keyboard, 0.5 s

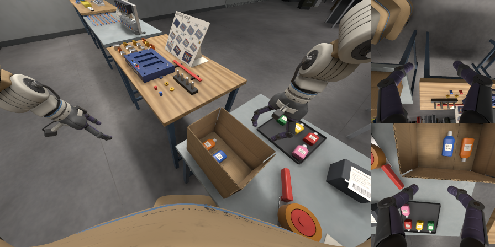R 283 363 251, -7 100 -4, -59 0 81, 58, tips 0 -37 146, 0 37 146. L -331 407 284, 19 95 24, -71 -3 70, 80, tips 0 48 146, 0 -48 147. Base. Head 0 52. Camera 596, 0 79 61, 100 0 0

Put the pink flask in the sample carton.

R> d140 f44 w14 q2
